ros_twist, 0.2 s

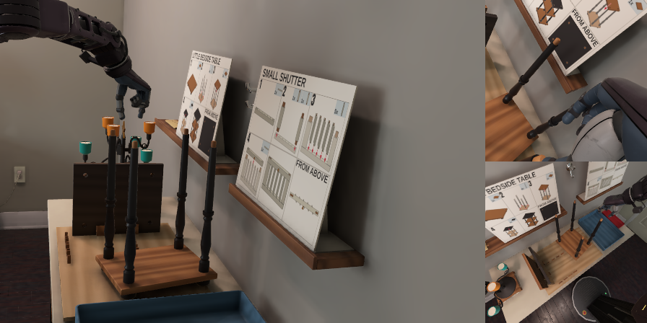R 484 -170 496, 0 -1 -100, 88 47 0, 26, tips 13 13 104, 13 66 105, 5 36 62, -8 33 56, -18 33 50. Base. Camera 271 -1473 707, 36 91 -23, 93 -35 9

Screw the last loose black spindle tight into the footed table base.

twist: {linear: {x: -0.049, y: -0.013, z: -0.007}, angular: {x: 0.01, y: 0.00, z: 0.71}}
gripper: {position: 0.026}
thumb: {thumb_x: 0.000, thumb_y: 0.000, thumb_z: 0.000}
index: {index_x: 0.000, index_y: 0.000, index_z: 0.000}
middle: {middle_x: 0.000, middle_y: 0.000, middle_z: 0.000}
ring: {ring_x: 0.000, ring_y: 0.000, ring_z: 0.000}
little: {little_x: 0.000, little_y: 0.000, little_z: 0.000}
cmd_vel: {linear: {x: 0.000, y: 0.000}, angular: {z: 0.00}}
